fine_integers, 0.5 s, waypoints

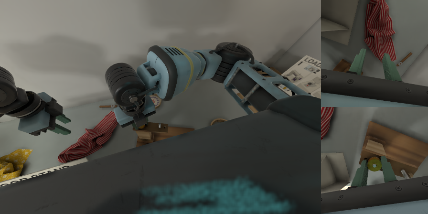R 332 6 201, 1 0 -100, 20 -98 1, 29. L 391 267 217, 1 0 -100, 99 16 0, 38. Base. Head -16 57. Camera 151 -19 578, 52 -15 -84, -28 -96 0
33188,618,20068,31209,3106,89,2891,39085,26668,21656,20280,23915,13,3831,0,0,0,-2805,9976

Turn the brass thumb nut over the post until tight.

33185,618,20068,31208,3096,89,4189,39070,26666,21660,20281,23912,15,3831,-9,5,-1,-2801,9970
